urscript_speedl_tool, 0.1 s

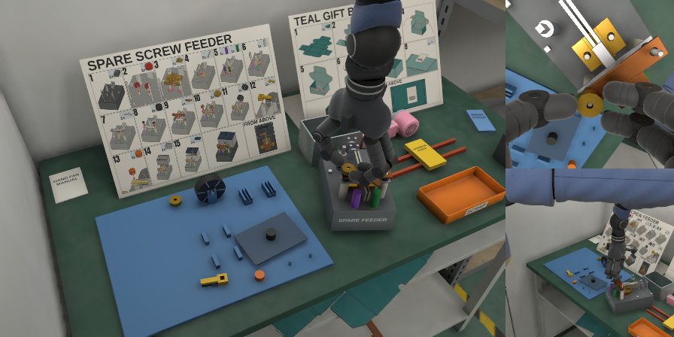R 184 594 625, 0 100 0, 76 -1 -65, 22, tips 0 -23 159, 15 21 160, -15 21 160. Base. Camera 734, 0 69 73, 100 0 0

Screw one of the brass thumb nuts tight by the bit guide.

speedl(in_tool([-0.007, -0.007, -0.002, 0.08, -0.03, -1.79]), a=5)
rq_move(220)
set_thumb([0.000, 0.000, 0.000])
set_index([0.000, 0.000, 0.000])
set_middle([0.000, 0.000, 0.000])
set_base([0.000, 0.000, 0.00])
